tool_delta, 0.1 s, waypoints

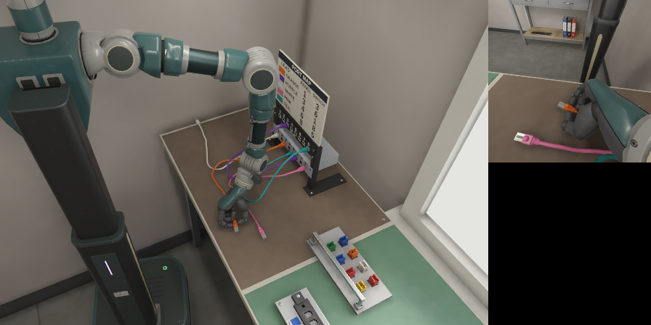R -29 1088 739, 20 85 -49, -96 7 -28, 5, tips 18 33 106, 18 61 108, 6 43 74, -10 40 66, -21 39 59. Base. Camera 1908, 0 73 68, 100 0 0

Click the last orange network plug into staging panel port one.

R500500500500499499496t500503500i501495500m500500500r500501500l500500500 B500500500
